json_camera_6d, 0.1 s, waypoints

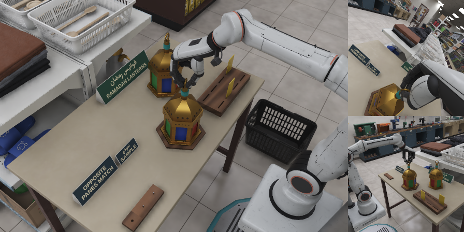R 40 -116 1133, -4 67 74, -90 -35 26, 4, tips 22 54 174, 32 79 176, 9 80 176, -14 57 90, -30 57 80. Base. Camera 1059, 5 -66 -75
{"arm": {"position": [0.040, -0.116, 1.133], "rotation": [-0.430, 0.660, -0.616, -0.902, -0.346, 0.258], "gripper": 0.004, "thumb": [0.022, 0.054, 0.174], "index": [0.032, 0.079, 0.176], "middle": [0.009, 0.080, 0.176], "ring": [-0.014, 0.057, 0.090], "little": [-0.030, 0.057, 0.080]}, "base": [0.000, 0.000, 0.000]}

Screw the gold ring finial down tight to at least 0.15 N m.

{"arm": {"position": [0.038, -0.117, 1.132], "rotation": [-0.601, 0.582, -0.548, -0.798, -0.478, 0.367], "gripper": 0.006, "thumb": [0.021, 0.052, 0.175], "index": [0.033, 0.081, 0.178], "middle": [0.009, 0.080, 0.177], "ring": [-0.014, 0.057, 0.086], "little": [-0.029, 0.058, 0.077]}, "base": [0.000, 0.000, 0.001]}
